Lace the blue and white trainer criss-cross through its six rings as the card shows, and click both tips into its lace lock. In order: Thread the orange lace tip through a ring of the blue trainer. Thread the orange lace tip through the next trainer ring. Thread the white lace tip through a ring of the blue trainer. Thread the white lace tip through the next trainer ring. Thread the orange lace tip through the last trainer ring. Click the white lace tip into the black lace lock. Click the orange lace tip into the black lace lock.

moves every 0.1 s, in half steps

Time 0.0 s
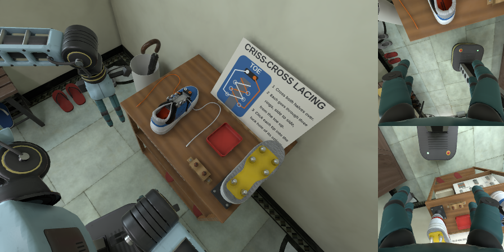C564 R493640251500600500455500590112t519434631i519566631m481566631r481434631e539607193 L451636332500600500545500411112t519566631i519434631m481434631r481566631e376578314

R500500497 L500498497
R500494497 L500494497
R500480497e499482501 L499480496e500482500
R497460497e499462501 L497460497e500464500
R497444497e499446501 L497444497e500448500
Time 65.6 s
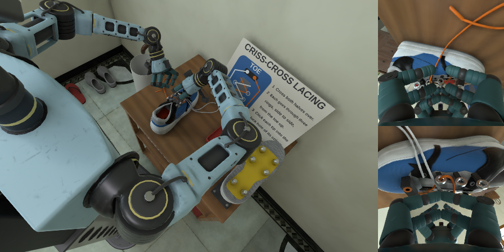C564 R505679375445583512440471425000t519495609i519506609m481505608r481495608e541613294 L494683382532576444560529574014t519515609i519485609m481485609r481515609e407614393

R495516494 L507514483
R496510496 L508516482
R493506498 L508516485
R493502501 L509514484
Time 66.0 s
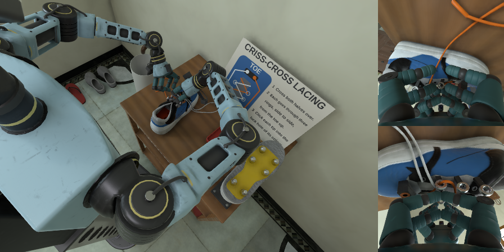C564 R504681375445583512440471425000t519495609i519506609m481505608r481495608e541614294 L495686380532576444560529574014t519515609i519485609m481485609r481515609e408616392

R490500504 L508510485500498500500
R490498506 L508508485
R485498508 L508504488
R485498508 L508502491
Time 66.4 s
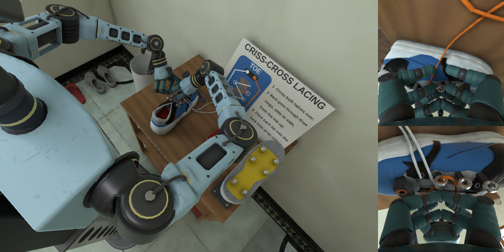C564 R502681376445583512440471425000t519495609i519506609m481505608r481495608e539615296 L497687378532576444560530575014t519515609i519485609m481485609r481515609e409617392

R484500509 L507498493
R488500508 L506498495
R491498505
hold
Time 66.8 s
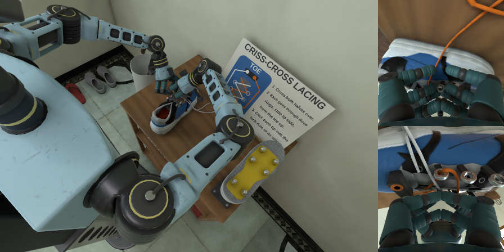C564 R500681378445583512440471425000t519495609i519506609m481505608r481495608e538615297 L498687377532576444560530575014t519515609i519485609m481485609r481515609e410617392

hold
hold
Lt500495500i500505500m500505500r500495500
hold
L500498497t500495500i500505500m500505500r500495500
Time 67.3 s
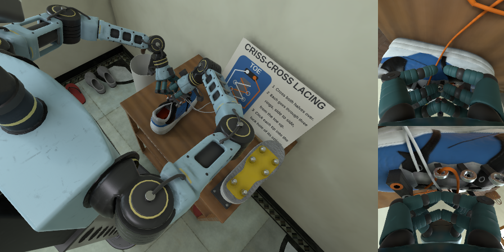C564 R500681378445583512440471425000t519495609i519506609m481505608r481495608e538615297 L498687377532576444560530575006t519511609i519488609m481488609r481511609e410617392

Lt500495500i500505500m500505500r500495500
Lt500495500i500505500m500505500r500495500
Lt500495500i500505500m500505500r500495500
Lt500499499i500501499m500501499r500499499
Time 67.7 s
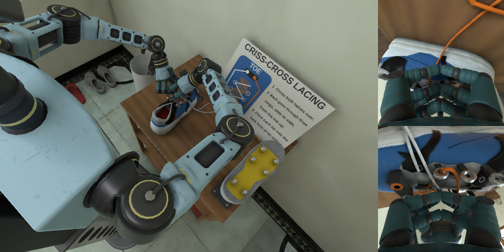C564 R500681378445583512440471425000t519495609i519506609m481505608r481495608e538615297 L498687377532576444560530575000t519506610i519492610m481492610r481508610e411617392

Lt500500498i500501498m500502498r500498498
hold
Lm500502498r500498498
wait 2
Rt500505496i500492494m500493494r500507494
Rt500500501i500500499m500501500r500501500
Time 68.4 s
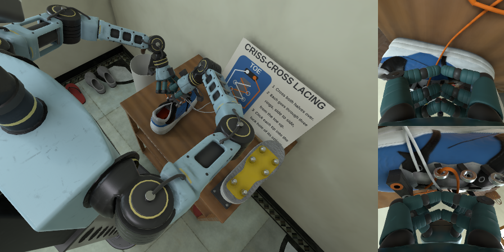C564 R500681378445583512440471425000t519495609i519506609m481505608r481495608e538615297 L498687377532576444560530575000t519506608i519493608m481492609r481508609e411617392

Rt500498500i500502500m500502500r500498500
Rt500495500i500505500m500504500r500496500
Rt500491500i500509501m500508500r500492500
Rr500492500
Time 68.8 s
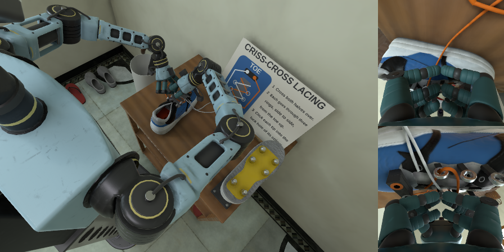C564 R500681378445583512440471425007t519488609i519512609m481511609r481490609e538615297 L498687377532576444560530575000t519506608i519493608m481492609r481508609e411617392

hold
Rt500498500i500502500
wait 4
L494498500
L485498508
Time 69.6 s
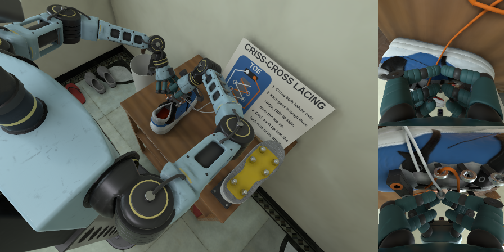C564 R500681378445583512440471425013t519485609i519515609m481515609r481485609e538615297 L498687377532576444560530575000t519506608i519493608m481492609r481508609e410617392

R501492499 L475498517
R504482499 L466498525e478490506
R511466501 L459488532508502503500
R518452500 L455474540521508508500
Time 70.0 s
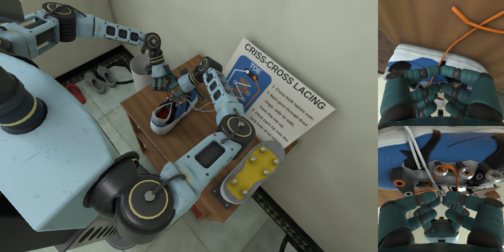C564 R501679378445583512440471425013t519485609i519515609m481515609r481485609e538614297 L493687381532577445560529575000t519506608i519493608m481492609r481508609e407615393

R527446492 L453454547537514515500
R538446480 L454438554550520520500
R549452465 L456426556558522523500
R557462449e541474456 L457420557562524525500
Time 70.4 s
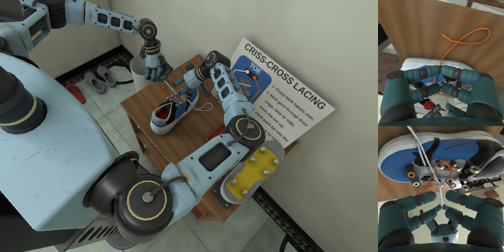C564 R506671377445583512440471426013t519485609i519515609m481515609r481485609e543609294 L486680389522589460564518575000t519506608i519493608m481492609r481508609e402604396

R560468441 L456416558559522525500
R562472437 L451414560551518521500
R557474441 L444412563536512516500
R548478449 L437412567521508511500
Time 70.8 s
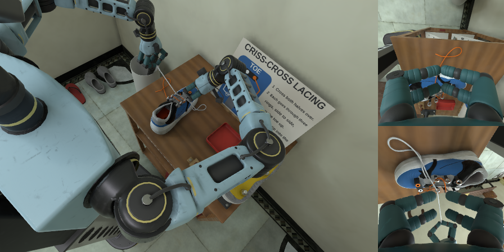C564 R516666367445583513440471426013t519485609i519515609m481515609r481485609e550605283 L478666400508599489571502570000t519506608i519493608m481492609r481508609e398592397

R535486464 L432412571509504508500
R520492480 L429412574505502506500
L429412574505500506500
L428412572505500506500
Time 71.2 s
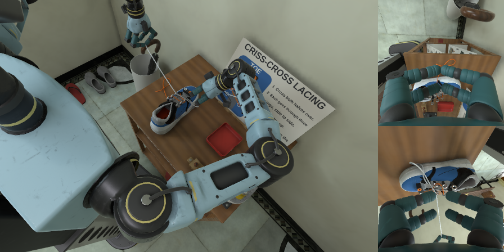C564 R522663361445583512440471425013t519485609i519515609m481515609r481485609e552605279 L467652413504600496573500569000t519507608i519493608m481492609r481508609e389587397

L429412571
L429412571504500504500
L429410571504500504500e479472492
L429410571505500506500e489470494
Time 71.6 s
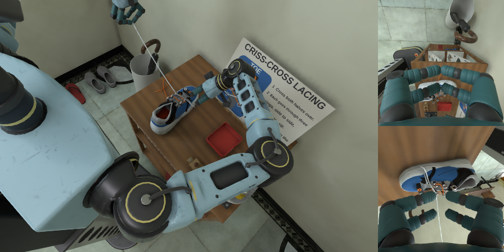C564 R522663361445583512440471425013t519485609i519515609m481515609r481485609e552605279 L454635427502600499573499569000t519507608i519493608m481492609r481508609e383583395

L434418567504500507500e493472493
L443428556
L458448540
L476470521503500503500
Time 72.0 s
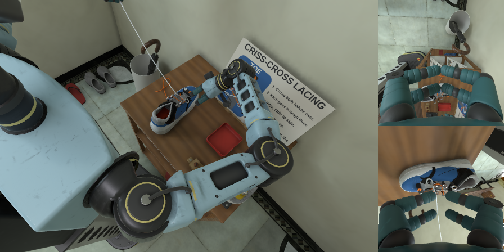C564 R522663361445583512440471425013t519485609i519515609m481515609r481485609e552605279 L444623438499600500573500569000t519507608i519493608m481492609r481508609e381579394

hold
hold
L500498497
hold
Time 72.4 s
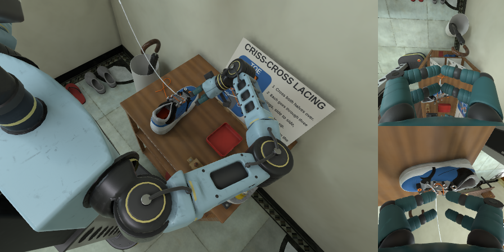C564 R522663361445583512440471425013t519485609i519515609m481515609r481485609e552605279 L442621439499600501573500569000t519507608i519493608m481492609r481508609e381579394

hold
hold
hold
L503502495500498500500
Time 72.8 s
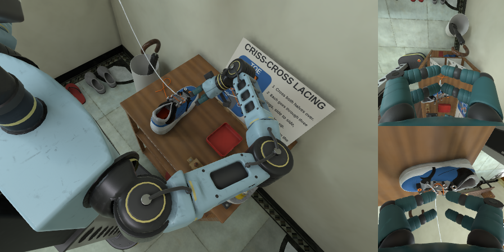C564 R522663361445583512440471425013t519485609i519515609m481515609r481485609e552605279 L442621439498600501573500569000t519507608i519493608m481492609r481508609e381579394

L518522484500482497500
L534548469499464496500
L557578452499442493500
L573600440499428490500
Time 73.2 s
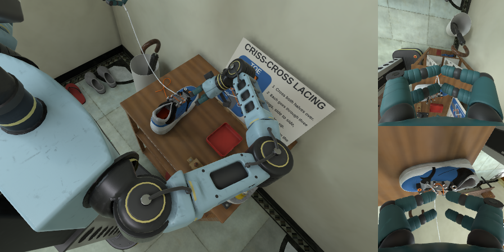C564 R522663361445583512440471425013t519485609i519515609m481515609r481485609e552605279 L447628435500600501560499580000t519507608i519493608m481492609r481508609e382581394

L585612433499418490500
L589616429499416487500
L591616427499416487500
L591616427499416487500e555528510
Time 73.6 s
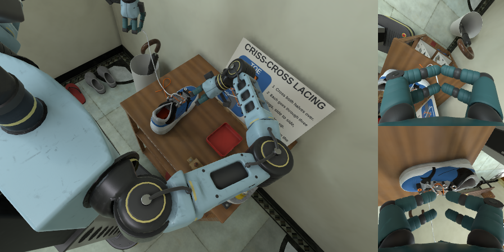C564 R522663361445583512440471425013t519485609i519515609m481515609r481485609e552605279 L462648424505600502516497599000t519507608i519493608m481492609r481508609e387586396

L591616427499416487500
L591616427499416487500
L584616425499420487500
L569616425498428489500
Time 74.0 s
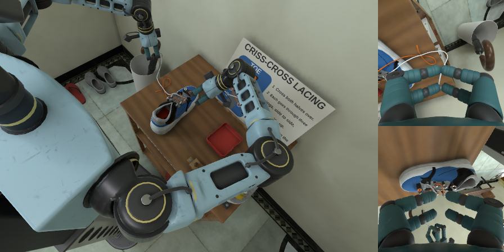C564 R522663361445583512440471425013t519485609i519515609m481515609r481485609e552605279 L476665414508600505472498596000t519507608i519493608m481492609r481508609e399592397

L545612425497452494500
R497498497 L523606426497474500500
L503602428496492504500
L489596427494498505500
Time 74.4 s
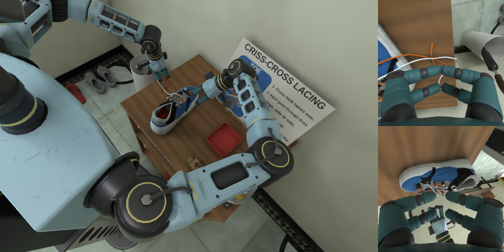C564 R522663361445583512440471425013t519485609i519515609m481515609r481485609e552604279 L483684401509599506447499585000t519507608i519493608m481492609r481508609e408601396

L470582427494500505500
L457564428495500507500e499524496
L446542430495500507500e486514499
L437528433495500507500e480506502
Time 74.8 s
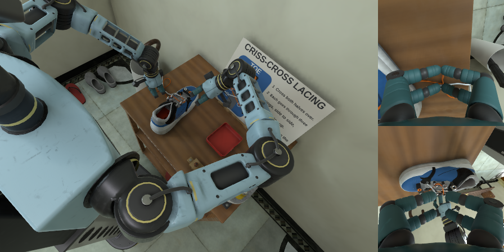C564 R522663361445583512440471425013t519485609i519515609m481515609r481485609e552604279 L477699388504600503447500585000t519506608i519493608m481492609r481508609e409606395

L431518435495500507500e470504503
L430516436495502507500e470502503
L430514436494500508500
L431514438494500508500
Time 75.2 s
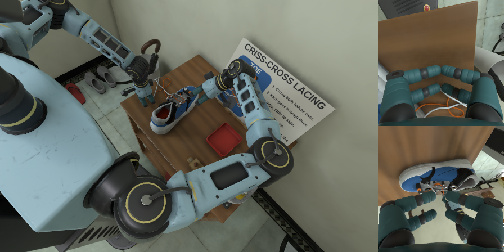C564 R522663361445583512440471425013t519485609i519515609m481515609r481485609e552604279 L465702377501600500447500585000t519507608i519493608m481492609r481508609e403606396

L439512444495500507500
L452510455497500505500
L471506470
L485502484
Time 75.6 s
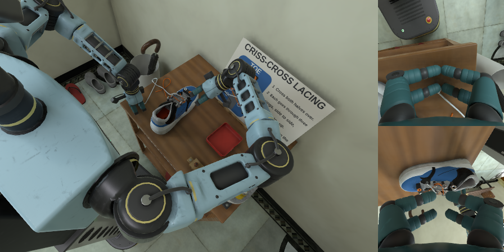C564 R522663361445583512440471425013t519485609i519515609m481515609r481485609e552605279 L456704369497600498447500585000t519507608i519493608m481492609r481508609e399607396

L495500494
hold
hold
hold
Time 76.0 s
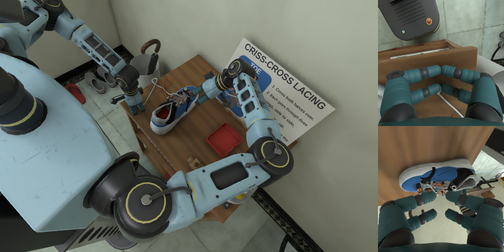C564 R522663361445583512440471425013t519485609i519515609m481515609r481485609e552605279 L456704368497600498447500585000t519507608i519493608m481492608r481508609e399608396

Lm500501499
Lt500502500i500499500m500499500r500501499
Lt500506501i500495501m500495501r500504500
Lt500508501i500493501m500493501r500507501
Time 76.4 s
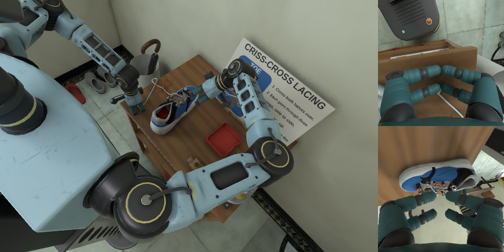C564 R522663361445583512440471425013t519485609i519515609m481515609r481485609e552605279 L456704368497600498447500585000t519507608i519492608m481491609r481509609e399608396

Li500493501r500506501
hold
Li500498500
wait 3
L499496499500502500500
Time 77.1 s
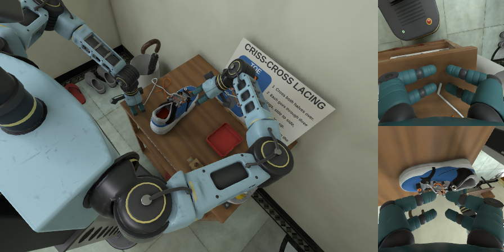C564 R522663361445583512440471425013t519485609i519515609m481515609r481485609e552605279 L456704368497600498447500585014t519515609i519485609m481485610r481515610e399608396

L499486499497512500500
L500476500494528503500
L500466503487554504500
L498464507481580506500e508468506
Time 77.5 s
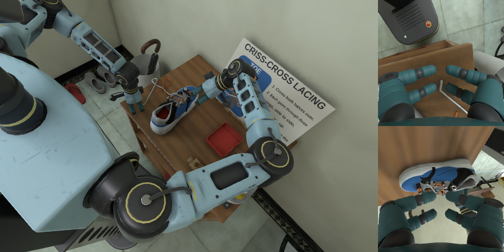C564 R522663361445583512440471425013t519485609i519515609m481515609r481485609e552605279 L456702368496600496456502590014t519515609i519485609m481485610r481515610e398605396

L498466510477606507500
L499474511473624508500
L501482510470634508500
L504488507467638508500
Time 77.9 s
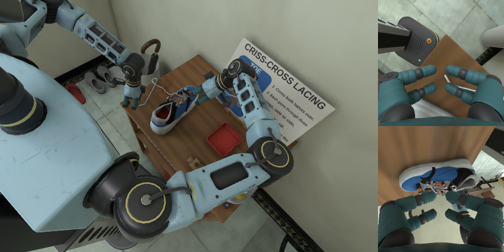C564 R522663361445583512440471425013t519485609i519515609m481515609r481485609e552605279 L456696370485598487525517595014t519515609i519485609m481485610r481515610e402601397

L504492504463638498500
L505498503457634488500
L506502500450632483500
L506506500447630480500
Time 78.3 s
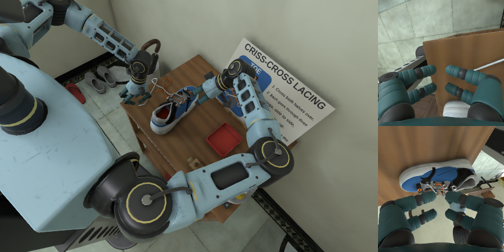C564 R522663361445583512440471425013t519485609i519515609m481515609r481485609e552604279 L456695371475595480584532543014t519515609i519485609m481485610r481515610e406603396

L510508499447630480500e533518492
L510510499447630480500
L511512498447630480500
L510512496449626479500
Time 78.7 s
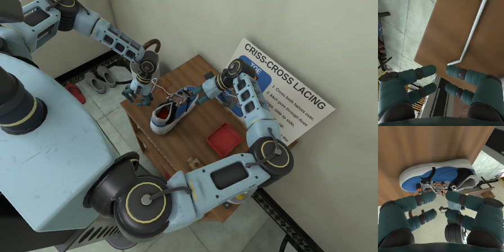C564 R522663361445583512440471425013t519485609i519515609m481515609r481485609e552605279 L458697371466590473590523462014t519515609i519485609m481485610r481515610e412607394

L509510495454612482500
L507508496464590484500
L504504499478556490500
hold
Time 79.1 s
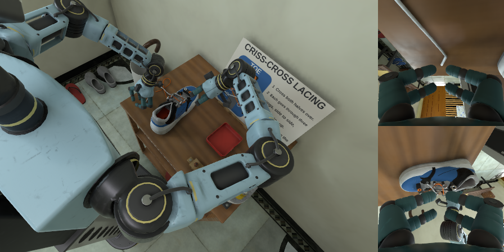C564 R522663361445583512440471425013t519485609i519515609m481515609r481485609e552604279 L459699371458587473556501417014t519515609i519485609m481485610r481515610e418610392

hold
hold
L499500499500504500500
L501504499500522500500
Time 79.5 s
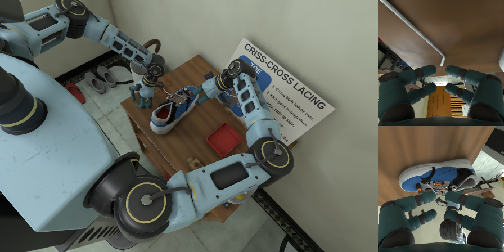C564 R522663361445583512440471425013t519485609i519515609m481515609r481485609e552605279 L459699371457587474552500414014t519515609i519485609m481485610r481515610e418610392

L504508499500538500500
L504512499500534500500
L501512499501520499500
L499514499
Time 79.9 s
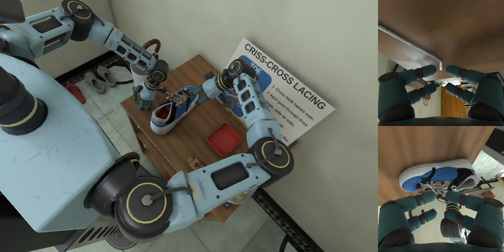C564 R522663361445583512440471425013t519485609i519515609m481515609r481485609e552605279 L460700371454587481537499407014t519515609i519485609m481485610r481515610e422611390

L499514499501502499500
hold
L499504499
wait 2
Lt500495500i500505500m500505500r500495500
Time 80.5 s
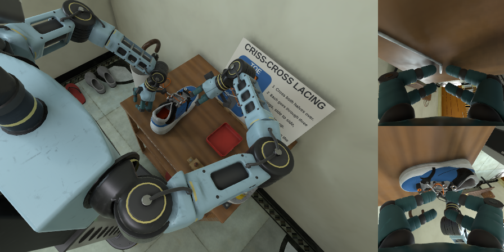C564 R522663361445583512440471425013t519485609i519515609m481515609r481485609e552605279 L460702371454587482536500407013t519515609i519485609m481485610r481515610e422612390

hold
Lt500495500i500505500m500505500r500495500
Lt500495500i500505500m500505500r500495500
Lt500495500i500505500m500505500r500495500
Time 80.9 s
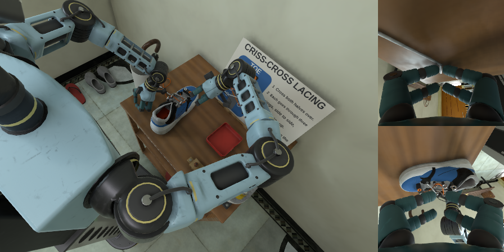C564 R522663361445583512440471425013t519485609i519515609m481515609r481485609e552605279 L460702371454587482536500407003t519509609i519490609m481490609r481510610e422612390

Lt500495500i500505500m500505500r500495500
Lt500499499i500502499m500503498r500497498
Lt500496497i500506496m500507495r500493495
Lt500498498i500504497m500505496r500495496
